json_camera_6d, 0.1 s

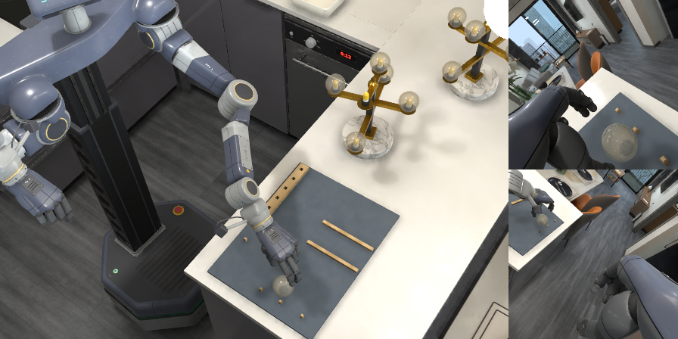R -446 100 1467, 7 59 80, 85 39 -36, 24, tips 15 20 125, 15 74 126, 6 44 75, -10 40 66, -21 40 59. L 76 267 1688, 25 74 62, -58 -40 71, 75, tips 15 -1 124, 24 -92 125, 7 -92 126, -10 -40 66, -21 -39 59. Base. Camera 1614, -8 -59 -80
{"right": {"position": [-0.446, 0.100, 1.467], "rotation": [0.527, -0.707, 0.472, 0.846, 0.390, -0.363], "gripper": 0.024, "thumb": [0.015, 0.020, 0.125], "index": [0.015, 0.074, 0.126], "middle": [0.006, 0.044, 0.075], "ring": [-0.010, 0.040, 0.066], "little": [-0.021, 0.040, 0.059]}, "left": {"position": [0.076, 0.267, 1.688], "rotation": [-0.776, 0.539, -0.327, -0.578, -0.400, 0.711], "gripper": 0.075, "thumb": [0.015, -0.001, 0.124], "index": [0.024, -0.092, 0.125], "middle": [0.007, -0.092, 0.126], "ring": [-0.010, -0.040, 0.066], "little": [-0.021, -0.039, 0.059]}, "base": [0.000, 0.000, 0.000]}

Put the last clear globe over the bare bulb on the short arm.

{"right": {"position": [-0.446, 0.100, 1.467], "rotation": [0.527, -0.707, 0.472, 0.847, 0.389, -0.363], "gripper": 0.024, "thumb": [0.016, 0.020, 0.124], "index": [0.014, 0.074, 0.126], "middle": [0.006, 0.044, 0.075], "ring": [-0.010, 0.040, 0.066], "little": [-0.021, 0.040, 0.059]}, "left": {"position": [0.076, 0.269, 1.690], "rotation": [-0.776, 0.540, -0.326, -0.577, -0.397, 0.714], "gripper": 0.075, "thumb": [0.015, -0.001, 0.124], "index": [0.024, -0.092, 0.125], "middle": [0.007, -0.092, 0.126], "ring": [-0.010, -0.040, 0.066], "little": [-0.022, -0.039, 0.059]}, "base": [0.000, 0.000, 0.000]}
